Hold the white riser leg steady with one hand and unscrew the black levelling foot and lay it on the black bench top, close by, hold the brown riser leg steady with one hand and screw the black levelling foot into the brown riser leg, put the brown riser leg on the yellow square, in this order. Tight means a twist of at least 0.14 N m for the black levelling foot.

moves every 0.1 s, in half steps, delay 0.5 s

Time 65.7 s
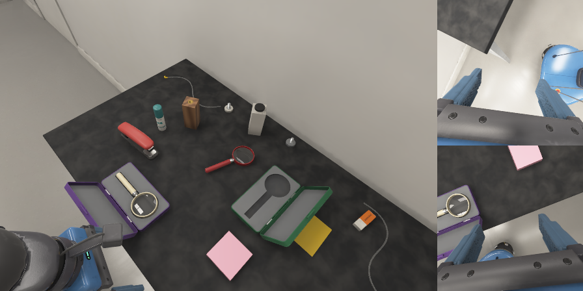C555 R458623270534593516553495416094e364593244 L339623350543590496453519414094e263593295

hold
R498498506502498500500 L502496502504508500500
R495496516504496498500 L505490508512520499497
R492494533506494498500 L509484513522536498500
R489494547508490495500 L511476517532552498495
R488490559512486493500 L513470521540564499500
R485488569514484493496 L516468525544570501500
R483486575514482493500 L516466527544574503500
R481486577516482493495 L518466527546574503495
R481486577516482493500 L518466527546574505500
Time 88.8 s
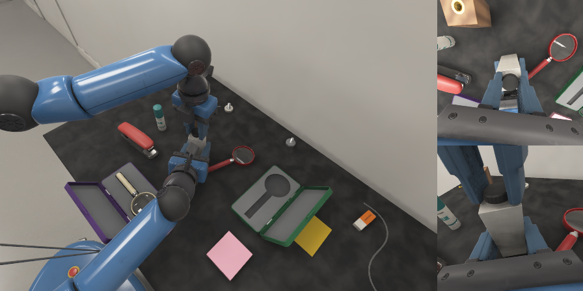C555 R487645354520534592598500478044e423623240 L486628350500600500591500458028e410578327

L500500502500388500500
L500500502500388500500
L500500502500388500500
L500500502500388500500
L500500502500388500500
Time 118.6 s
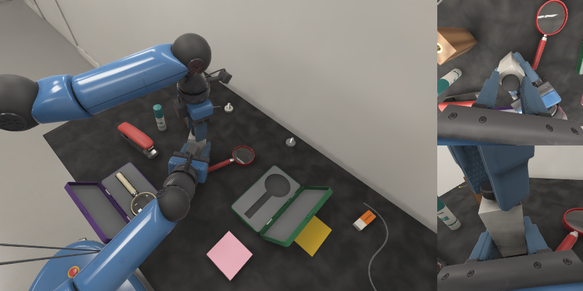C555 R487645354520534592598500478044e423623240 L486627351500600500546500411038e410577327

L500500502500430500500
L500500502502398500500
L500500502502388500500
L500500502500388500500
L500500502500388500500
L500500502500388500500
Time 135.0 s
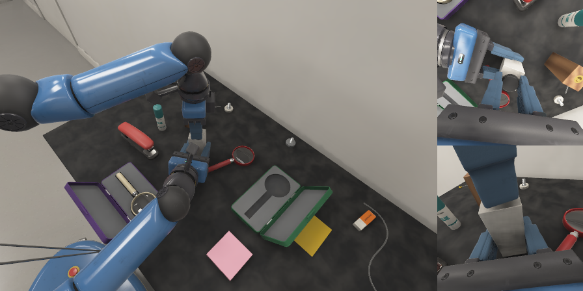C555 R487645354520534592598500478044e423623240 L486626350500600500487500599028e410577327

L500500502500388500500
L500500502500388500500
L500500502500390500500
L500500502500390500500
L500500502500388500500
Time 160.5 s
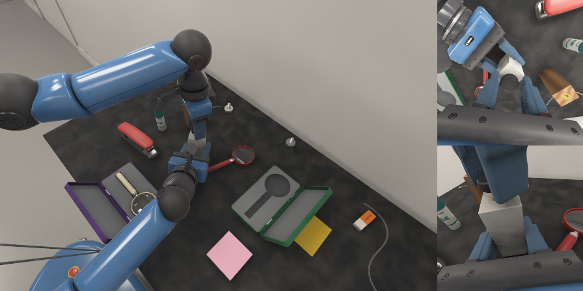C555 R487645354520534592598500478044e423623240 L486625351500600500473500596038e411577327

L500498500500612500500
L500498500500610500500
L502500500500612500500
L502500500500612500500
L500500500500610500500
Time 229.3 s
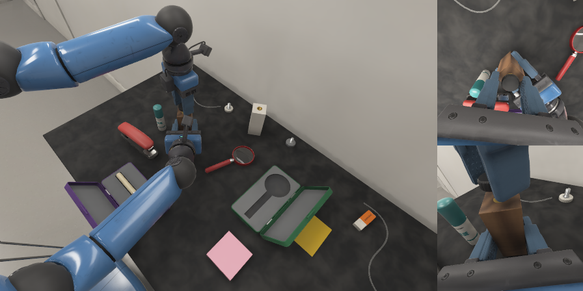C555 R476645374497534594600500503044e433605256 L476625370500600500558500419038e404567336

L500500500500390502500
L500500500500388500500
L500500498500388500500
L500498500502390500500
L500498500502390500500
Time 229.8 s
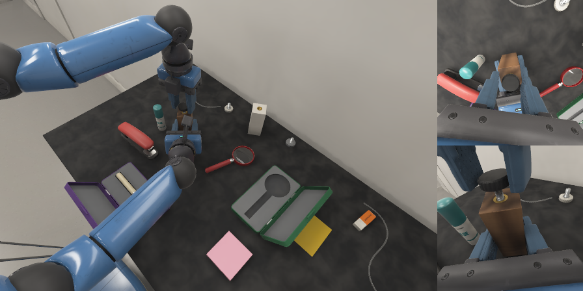C555 R476645374497534594600500503044e433605256 L476625370500600500596500472038e404567336

L500500500500388500500
L500500500500388500500
L500498500500388500500
L500500498500390500500
L500500498500390500500
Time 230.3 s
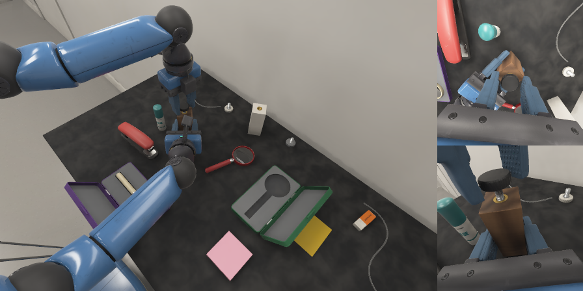C555 R476645374497534594600500503044e433605256 L476625370500600500572500570038e404567336

L498500500500388500500
L498498500500388500500
L500498500500390500500
L500500500500388500500
L500500500500388500500
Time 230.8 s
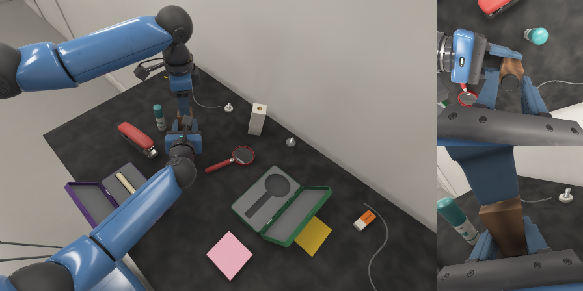C555 R476645374497534594600500503044e433605256 L476625370500600500474500597038e404567336

L500500500500388500500
L500498500500390500500
L500498500500390500500
L500498500500388500500
L500500500502388500500
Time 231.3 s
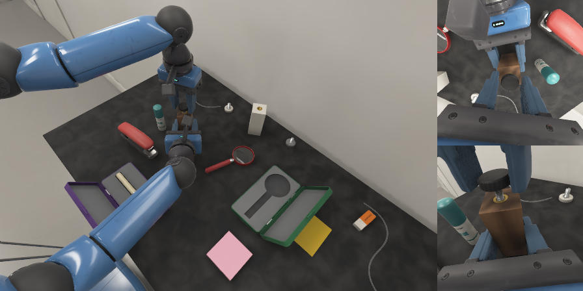C555 R476645374497534594600500503044e433605256 L476625370499600500403499524038e404567336

L500500500502388500500
L500500498500390500500
L500500500500390500500
L498500500500414500462
L498498500500458500500
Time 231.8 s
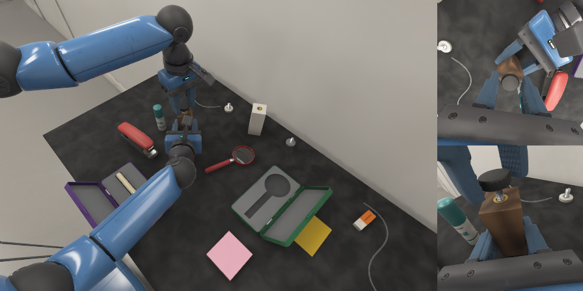C555 R476645374497534594600500503044e433605256 L476624370499600499431499427038e404567336

hold
hold
hold
L500500500
L500500500500526500500
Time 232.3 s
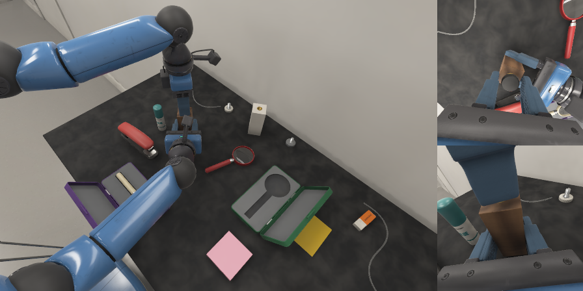C555 R476645374497534594600500503044e433605256 L476625370500600500523500403038e404567336

L500500500500570500500
L500500500500600500500
L500500500500610500500
L500500500500612500500
L500500498500612500500
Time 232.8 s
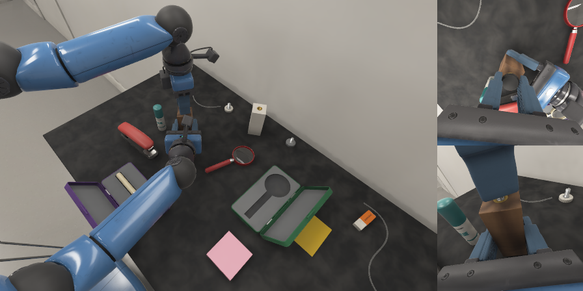C555 R476645374497534594600500503044e433605256 L476624370500600500527500404028e404567336

L500500498500612500500
L500500498498612500500
L500500500498610500500
L498500500500610500500
L498500500500612500500
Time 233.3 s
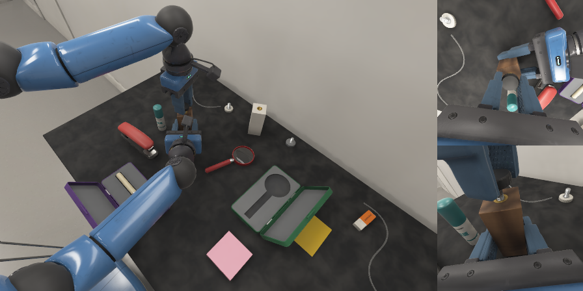C555 R476645374497534594600500503044e433605256 L476625370500600500443500418028e404567336

L500500500500612502500
L500500500500610502500
L498500498500610500500
L498500500500612500500
L498500500500612502500
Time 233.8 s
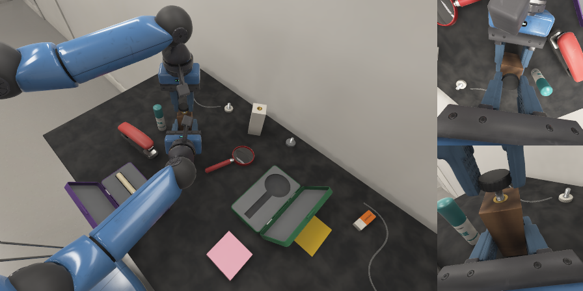C555 R476645374497534594600500503044e433605256 L476625370500600500400500509028e404567336

L498500500500612502500
L498500500500610500500
L498500500500612500500
L498500500502612502500
L498500500502610502500
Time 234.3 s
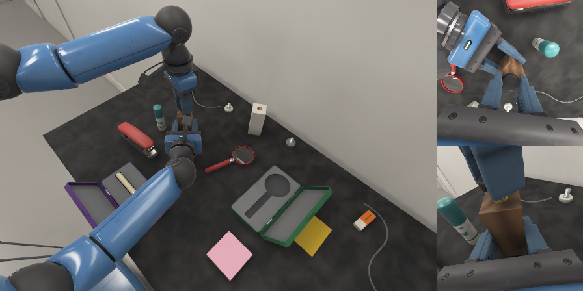C555 R476645374497534594600500503044e433605256 L476625370500600500460500592028e404567336

L500500500500612500500
L500500500500612500500
L500500500500610500500
L500500500500612500500
L500500500500612500500
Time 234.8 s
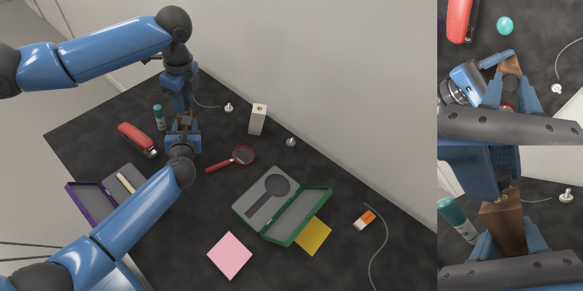C555 R476645374497534594600500503044e433605256 L476625370500600500560500580028e404567336

L500500500500612500500
L500500500500612500500
L500500500500586500500
L500500500500540500500
L500500500500510500500
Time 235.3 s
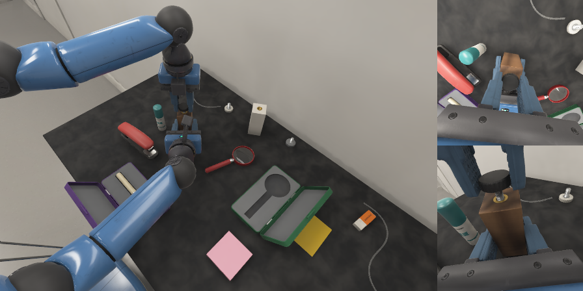C555 R476645374497534594600500503044e433605256 L476625370500600499599500487028e404567336

hold
hold
hold
hold
L500502500
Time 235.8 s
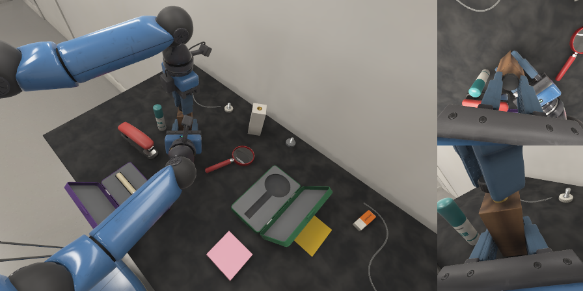C555 R476645374497534594600501503044e433605256 L476625370499600500558500419028e404567336

hold
hold
L500502500500500500514
L500502500500500500510
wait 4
L498498500500474500500
L498498500500430500500
L500500500502400500500
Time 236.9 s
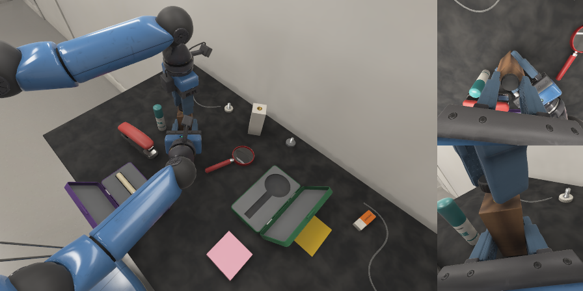C555 R476645374497534594600500503044e433605256 L476625370499600500558500418039e404567336

L500500500502390500500
L500500500500390500500
L500498500500390500500
L500498500500388500500
L500500498500388500500
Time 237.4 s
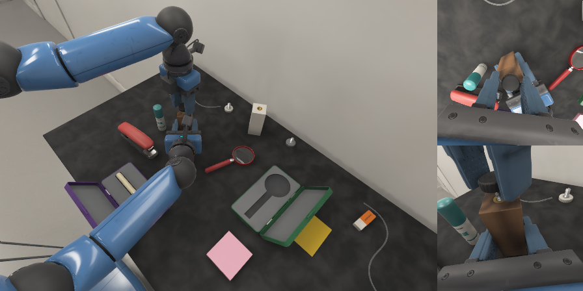C555 R476645374497534594600500503044e433605256 L476625370499600500582500443038e404567336

L500500500500388500500
L500498500500390500500
L500498500500390500500
L500500500500388500500
L500500500500388502500
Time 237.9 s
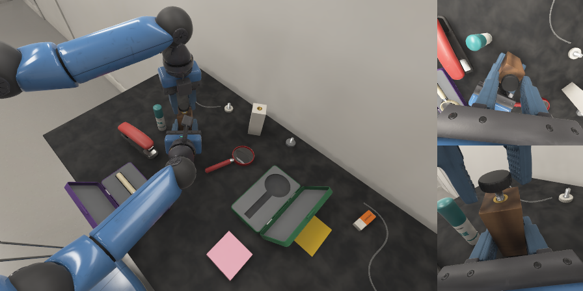C555 R476645374497534594600500503044e433605256 L476625370500600500590501544038e404567336

L498500500500388502500
L500498498500390500500
L500500498500390500500
L500500500500388500500
L500498500502388500500
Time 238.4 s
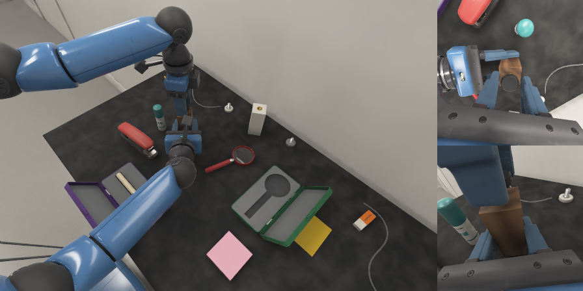C555 R476645374497534594600500503044e433605256 L476625370500600500505500600038e404567336

L500498500500390500500
L500500500500390500500
L498500500500388500500
L500500500500388500500
L500500500500388500500
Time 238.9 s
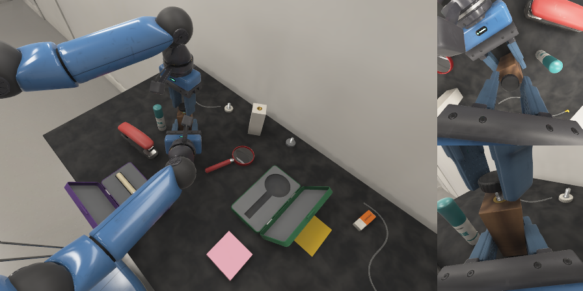C555 R476645374497534594600500503044e433605256 L476625370500600500415500553038e404567336

L500498500500390500500
L498500500500390500500
L500500500500388500500
L500498500500388500500
L500498500502390500500
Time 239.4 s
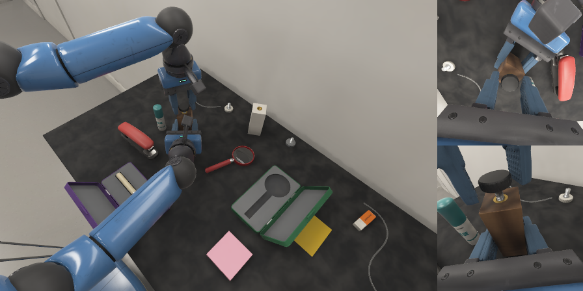C555 R476645374497534594600500503044e433605256 L476625370500600500412499452038e404567336

L500500498500416502462
L500500498500460500500
hold
hold
L500498500500500500500
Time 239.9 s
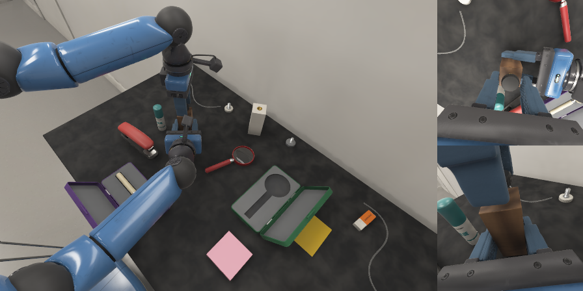C555 R476645374497534594600500503044e433605256 L476625370500600500499500400038e404567336

hold
hold
hold
L500500500500524500500
L500500500500570500500
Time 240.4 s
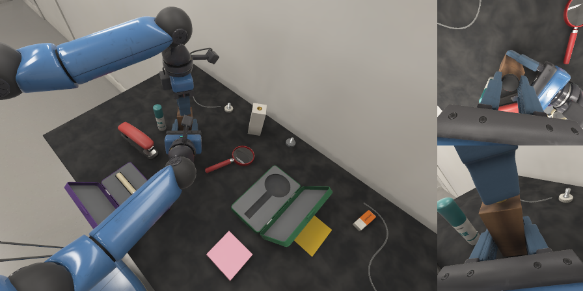C555 R476645374497534594600500503044e433605256 L476625370500600500527500404029e404567336

L500500500500602500500
L500500500500610500500
L500500500500610500500
L500500500500610500500
L500500500500612500500
L498500500500612500500
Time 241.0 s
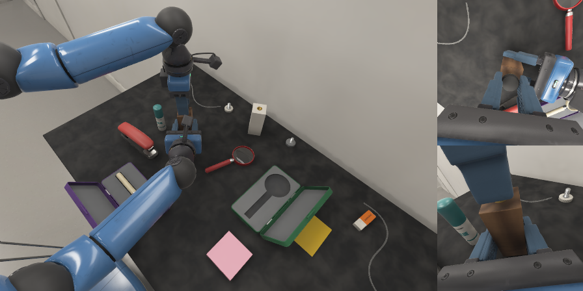C555 R476645374497534594600500503044e433605256 L476625370500600500492500400028e404567336

L498500500500612500500
L500500500500612502500
L500500500500612502500
L498500500500610500500
L498500500500610500500
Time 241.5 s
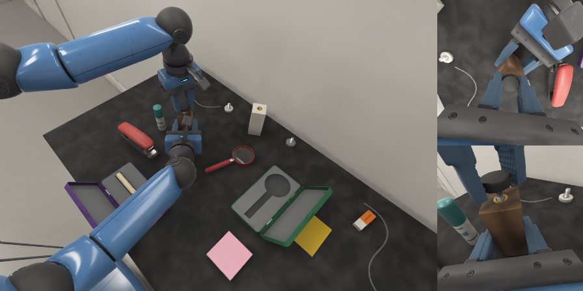C555 R476645374497534594600500503044e433605256 L476625370500600500409500458028e404567336

L498500500500612500500
L498500500500612500500
L498500500500610500500
L500500500502610500500
L500500500502612500500
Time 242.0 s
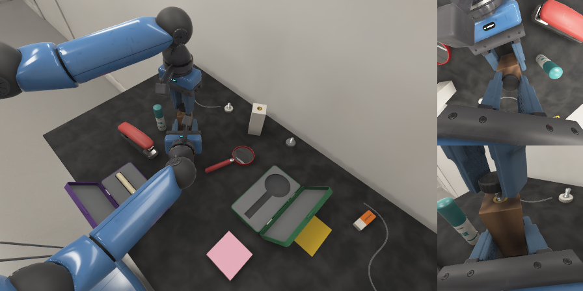C555 R476645374497534594600500503044e433605256 L476625370500600499419500559028e404567336

L500500500500612500500
L500500500500610500500
L498500500500612500500
L498500500500612500500
L500500500500610500500
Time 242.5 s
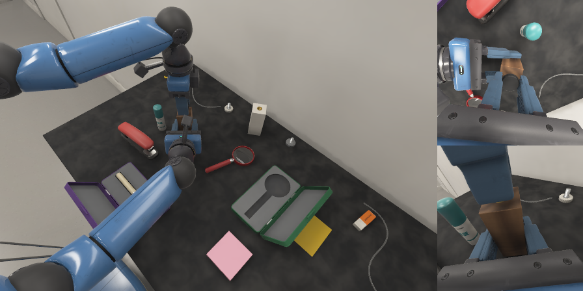C555 R476645374497534594600500503044e433605256 L476625370500600499512501599028e404567336

L500500500500612500500
L500500500500612500500
L500500500500612500500
L500500500500612498500
L500500500500610498500
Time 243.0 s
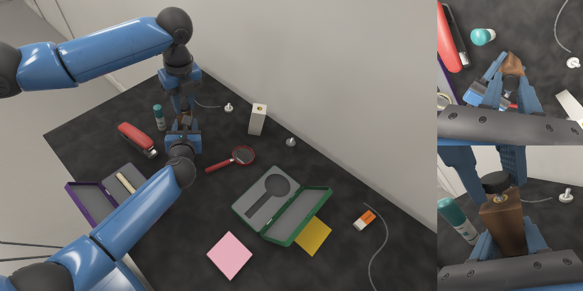C555 R476645374497534594600500503044e433605256 L476625370500600499592501539028e404567336

L500500500500586500500
L500500500500542500500
hold
hold
L500500500500500500514
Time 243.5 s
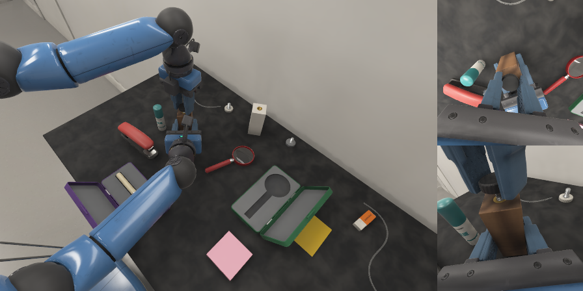C555 R476645374497534594600500503044e433605256 L476625370500600500579500438028e404567336

L500500500500500500510
hold
hold
L500498500500492500500
L500498500500452500500
L500498500500410500500
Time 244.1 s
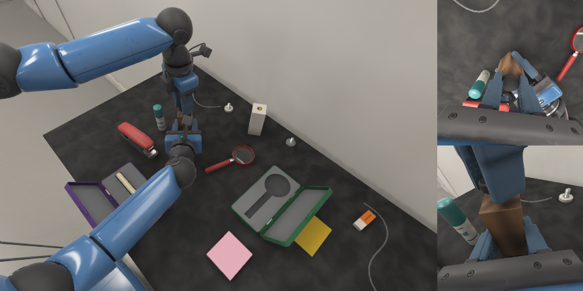C555 R476645374497534594600500503044e433605256 L476625370500600500558500418028e404567336

L500500500500392500500
L498500500500390500500
L498500500500390500500
L500498498500390500500
L500498498500388502500
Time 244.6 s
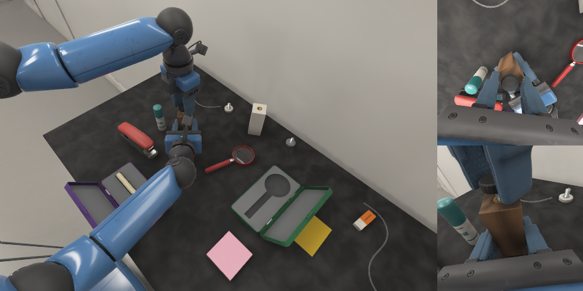C555 R476645374497534594600500503044e433605256 L476625370500600500576500435038e404567336

L500500500500388502500
L500500500500388500500
L500500500500390500500
L500500500500390500500
L500498500502388500500
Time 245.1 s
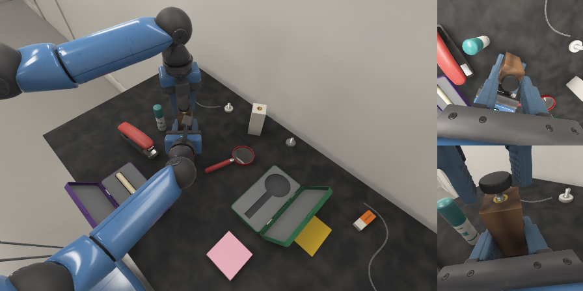C555 R476645374497534594600500503044e433605256 L476625370500600500594500534038e404567336

L498500500500388500500
L500498500500390500500
L500498500500388500500
L500500498500388500500
L500500498500388500500
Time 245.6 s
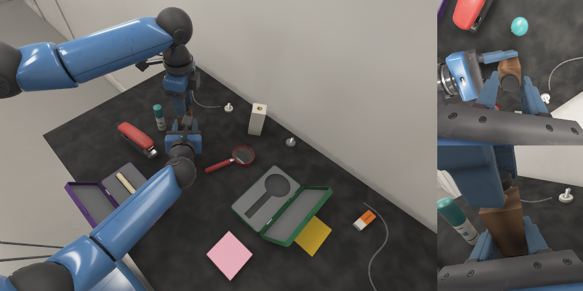C555 R476645374497534594600500503044e433605256 L476625370500600500516500599038e404567336

L500500500500390500500
L500498500500390500500
L500498500500388500500
L500498500500388500500
L500500500500388500500
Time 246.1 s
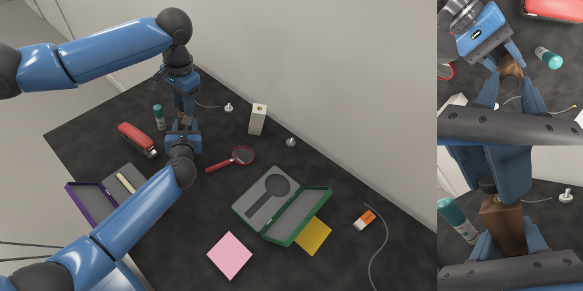C555 R476645374497534594600500503044e433605256 L476626370500600500421500562038e404567336

L498500500500390500500
L498500500500390500500
L500500500500388500500
L500500500500388500500
L500498500500390500500
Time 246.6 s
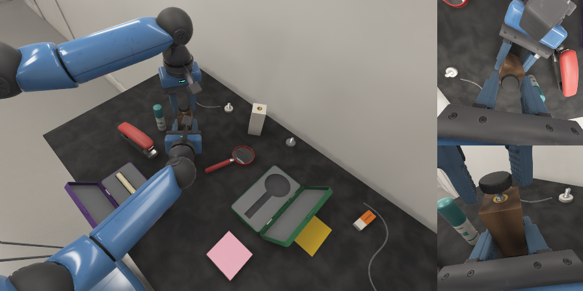C555 R476645374497534594600500503044e433605256 L476625370500600500408500462038e404567336

L500500500500398500462
L500500500502436500500
L500498500500476500500
L500498498500496500500
hold
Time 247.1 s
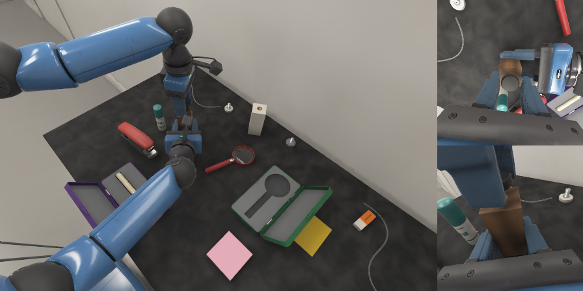C555 R476645374497534594600500503044e433605256 L476625370500600499488499401038e404567336

hold
L500500500500508500500
L500500500500548500500
L500500500500590500500
L500500500500608500500
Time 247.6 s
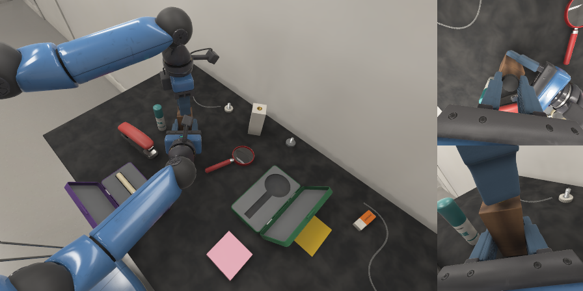C555 R476645374497534594600500503044e433605256 L476625370500600500527500404028e404567336

L500500500500610500500
L498500500500612500500
L498500500500612500500
L500500500500610500500
L500500500500612500500
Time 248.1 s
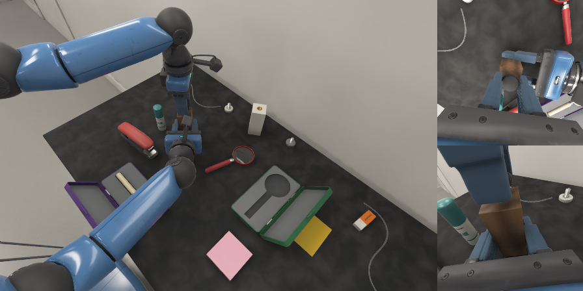C555 R476645374497534594600500503044e433605256 L476625370500600500482500402028e404567336

L500500500500612500500
L500500500500610500500
L500500500500612500500
L498500500500612500500
L498500500500612500500
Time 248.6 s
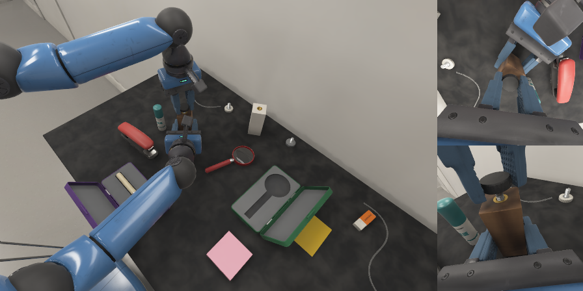C555 R476645374497534594600500503044e433605256 L476625370500600500405500468028e404567336

L500500500500610500500
L500500500500612500500
L500500500502612500500
L498500500502610500500
L500500500500610500500
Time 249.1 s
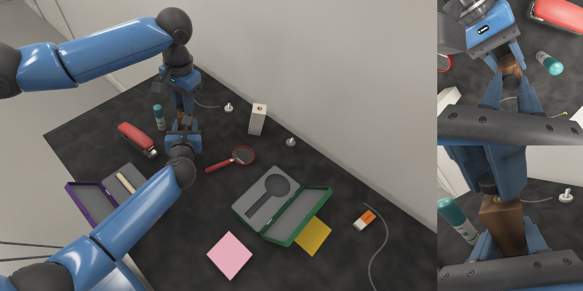C555 R476645374497534594600500503044e433605256 L476626370500600499426501567028e404567336

L500500500500612500500
L500500500500612500500
L498500500500612500500
L500500500500612500500
L500500500500610500500
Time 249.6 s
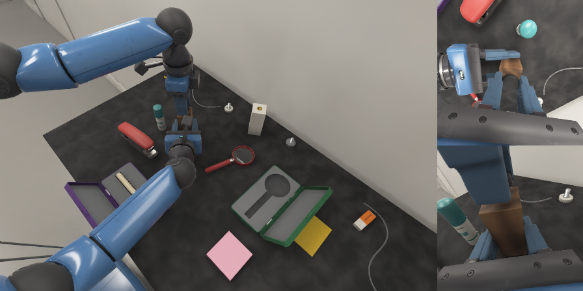C555 R476645374497534594600500503044e433605256 L476626370500600499522501598028e404567336

L500500500500612500500
L498500500500612500500
L498500500500610500500
L498500500500612500500
L500500500500604500500
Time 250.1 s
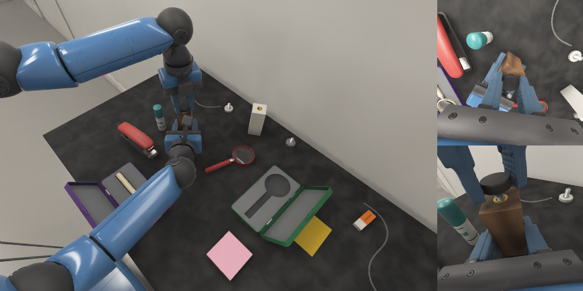C555 R476645374497534594600500503044e433605256 L476626370499600499596501528028e404567336

L500500500500564500500
L500500500500522500500
hold
hold
L500500500500500500515
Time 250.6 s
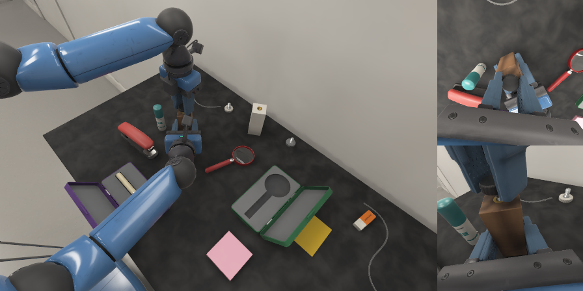C555 R476645374497534594600500503044e433605256 L476626370500600500572500431028e404567336

L500500500500500500510
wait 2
L500498500500476500500
L498498500500430500500
L498500500500398500500
L500500498500390500500
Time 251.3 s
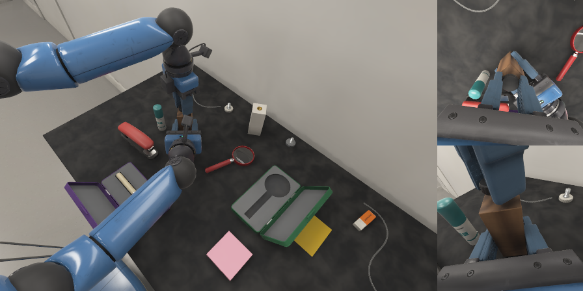C555 R476645374497534594600500503044e433605256 L476626370500600500558500418034e404567336

L502498500502390500500
L500498500500390502500
L500500500500388500500
L500500500500388500500
L498500498500390500500
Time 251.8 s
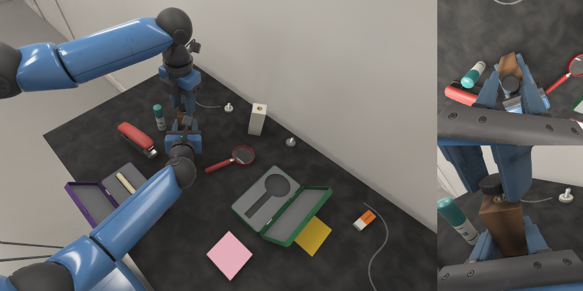C555 R476645374497534594600500503044e433605256 L476626370500600499588500453038e404567336

L500498500500388500500
L500500500500388502500
L500498500500390502500
L500498498500390500500
L500500498500388500500
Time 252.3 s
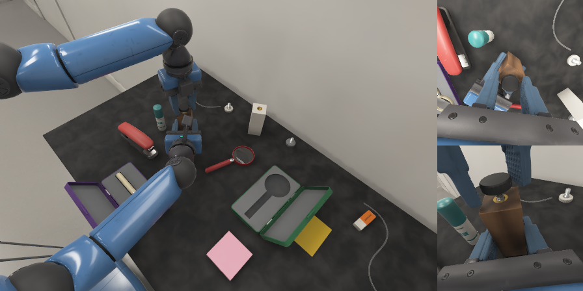C555 R476645374497534594600500503044e433605256 L476626370500600500585500553038e404567336

L500500500500388500500
L500500500500390500500
L498500500500390500500
L498500500500388500500
L500498500500388500500
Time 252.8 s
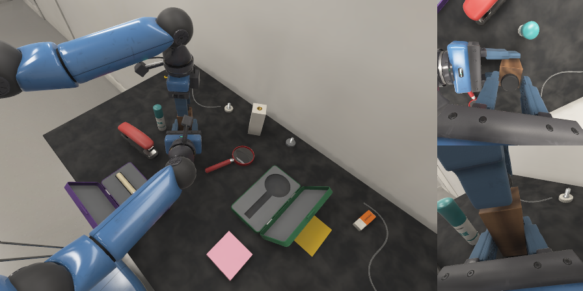C555 R476645374497534594600500503044e433605256 L476626370500600500495500600038e404567336

L500498500500390500500
L500500500500390500500
L500500500500390500500
L500500500500388500500
L500498500500388502500
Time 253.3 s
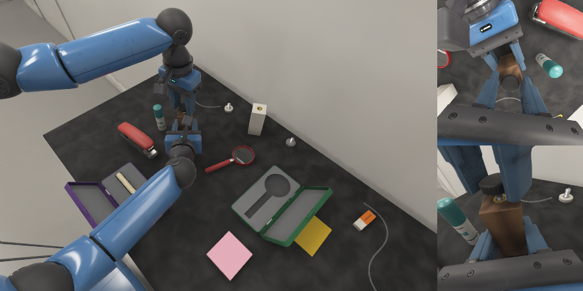C555 R476645374497534594600500503044e433605256 L476626370500600500410500544038e404567336

L500498500500388502500
L500498500502388500500
L500502498502390500500
L500500498500390500500
L500498500500414500462
